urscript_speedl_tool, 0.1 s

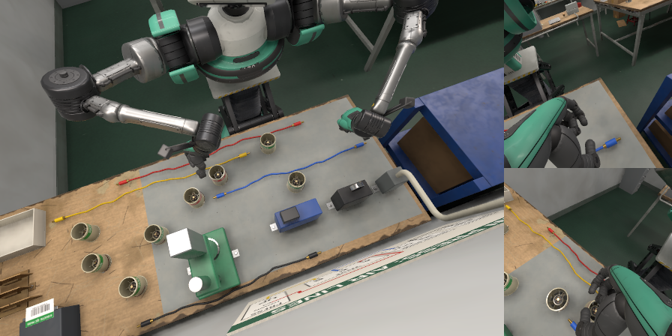R -219 648 270, -8 91 -42, -59 29 75, 14, tips 17 27 106, 17 67 108, 6 44 75, -10 40 66, -22 39 60. L 299 700 419, 36 93 -3, 32 -15 -94, 13, tips 17 -27 106, 18 -67 108, 6 -44 75, -10 -40 66, -21 -39 60. Base. Camera 1609, -7 92 39, 100 8 0

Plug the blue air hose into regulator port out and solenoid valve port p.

speedl(in_tool([0.000, 0.000, 0.000, 0.00, 0.00, 0.00]), a=5) # right
rq_move(218) # right
set_thumb([0.000, 0.000, 0.000]) # right
set_index([0.000, 0.000, 0.000]) # right
set_middle([0.000, 0.000, 0.000]) # right
set_ring([0.000, 0.000, 0.000]) # right
set_little([0.000, 0.000, 0.000]) # right
speedl(in_tool([-0.017, 0.018, 0.190, 0.35, -0.02, 0.14]), a=5) # left
rq_move(219) # left
set_thumb([0.000, 0.000, 0.000]) # left
set_index([0.000, 0.000, 0.000]) # left
set_middle([0.000, 0.000, 0.000]) # left
set_ring([0.000, 0.000, 0.000]) # left
set_little([0.000, 0.000, 0.000]) # left
set_base([0.000, 0.000, 0.00])
